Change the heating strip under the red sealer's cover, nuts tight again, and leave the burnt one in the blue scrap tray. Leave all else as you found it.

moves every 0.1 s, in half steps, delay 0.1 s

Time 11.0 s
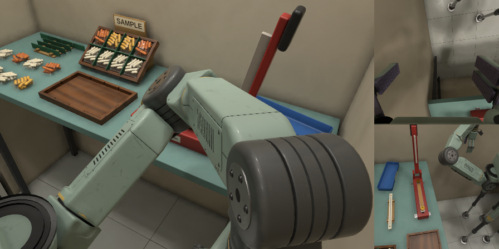C540 R518598280500600500419500559120e497575360

hold
B503503500
B512510500
B523520500
B533528500
B538534500
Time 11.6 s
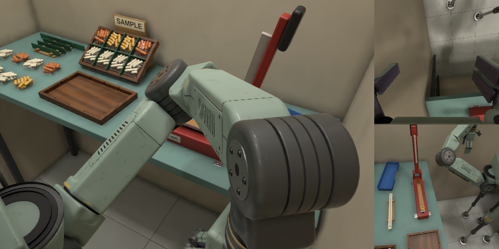C540 R519598288500600500419500559120e498575366

B538534499
B535531499
B528523500
B516514500
hold
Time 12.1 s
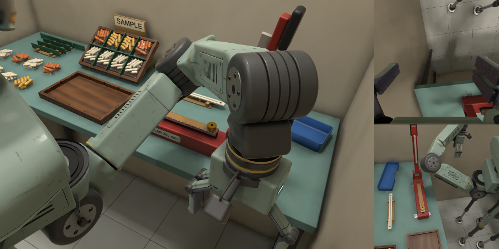C540 R521598313500600499419500559120e500575392

hold
hold
hold
hold
hold
E498506
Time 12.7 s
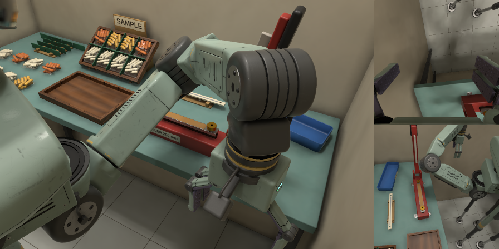C540 R521598312500600500419500559120e500575392

E489526
E477553
E468572
E469571
E479548
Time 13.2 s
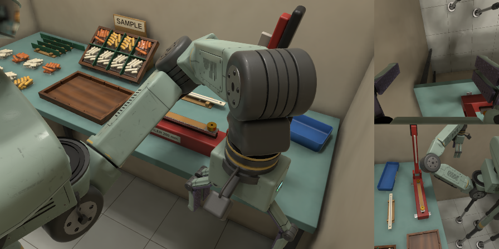C540 R521598312500600500419500559120e500575392

hold
hold
hold
hold
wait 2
R495500512500500500460
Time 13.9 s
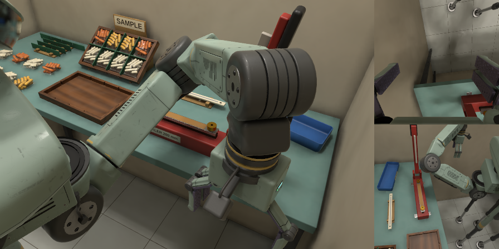C540 R521598312500600500419500559120e500575392

R487502527500502500460
R478504552500504500460
R469504575500504500460e434512559
R462504592500504500460e399504571
R457504599501506502460e374498570
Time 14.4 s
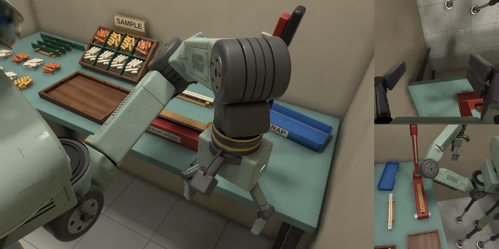C540 R517599323501600499421501561100e493578400

R456506602501506502460e362498561
R455506605501506502460e352498550
R457506604501506502466e351500535
R457506604501506502500e353504520
R455506605501506502500e353506507
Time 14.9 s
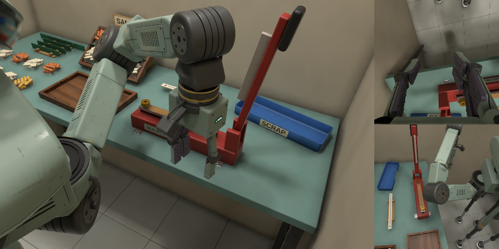C540 R505600349500600499424501565054e457579415

R456504602502506499500e361504493
R456504602502506499500e368502481
R457506604501506502500e379498471
R457506604501506502500e389494461
R457506604503506501500e402490454
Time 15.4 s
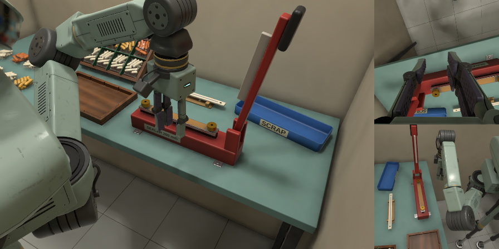C540 R493602377500600499428501569039e420580413

R457506604503506501500e420494458
R457506604503506501500e435496462
R459506603502506499500e447494464
R459504603502506499500e460496471
R462504596503504501500e477510490
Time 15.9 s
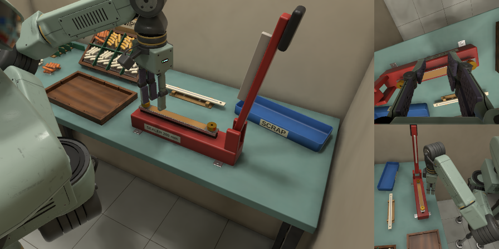C540 R481604404500600499432501573039e399579402

R466506586503504501500e490520503
R475504565e497518506
R486502541503502501500e500510504
hold
R500500504
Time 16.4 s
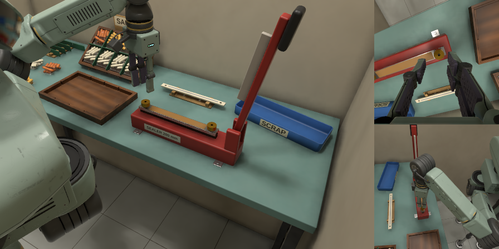C540 R473605423500600500435501576039e395583401

hold
R500500500500500500500
R500502500
R500510500
R500522500
R500540500e484496486
